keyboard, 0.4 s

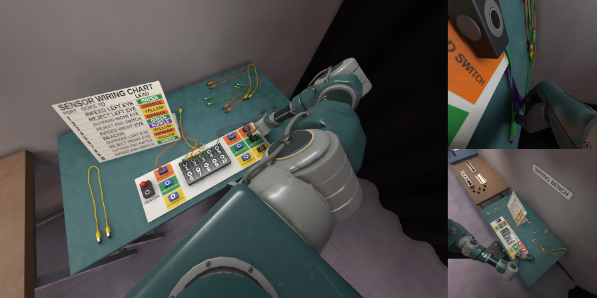R 279 700 546, 72 64 27, -31 -6 95, 5, tips 15 32 125, 16 60 125, 6 44 75, -10 40 66, -21 39 59. Base. Head -44 64. Camera 721, 0 90 44, 100 0 0

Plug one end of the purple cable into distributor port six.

> a2 f4 s1 z3 index -1 1 1
